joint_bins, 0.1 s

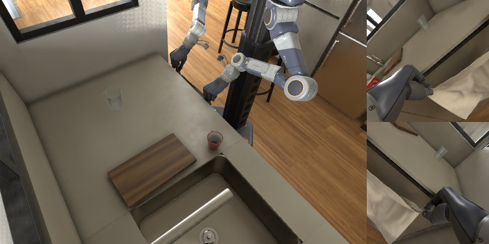R joints -67 -37 22 125 -24 -58 54, 334 -124 915, 17 1 -99, 98 11 17, 0, tips 15 40 125, 17 52 126, 6 45 63, -10 43 56, -22 42 51. L joints 65 60 -146 125 -19 -72 97, 336 138 916, 17 -1 -99, -98 9 -17, 0, tips 14 -39 126, 17 -51 126, 7 -45 63, -11 -43 56, -22 -42 51. Torso joints 691. Camera 911 728 1795, -36 -49 -79, -82 57 2

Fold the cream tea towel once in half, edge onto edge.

128 128 127 127 127 129 129 1 128 128 128 128 128 128 128 128 128 128 128 128 128 128 128 128 127 127 127 127 128 129 2 128 128 128 128 128 128 128 128 128 128 128 128 128 128 128 134
